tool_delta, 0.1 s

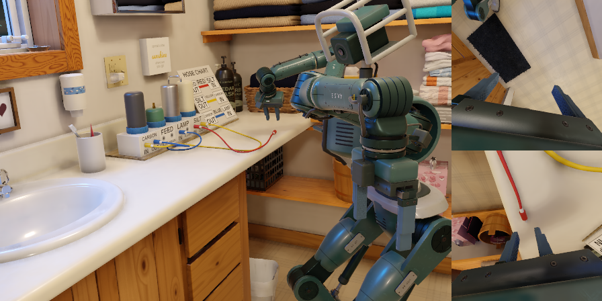R 178 366 1828, 17 86 48, -94 0 33, 32. L 233 320 658, 0 100 0, 25 0 -97, 110. Base. Camera 442, -1 26 96, 100 5 0

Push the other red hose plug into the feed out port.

R501497503500500501500 L500500500 B500500500
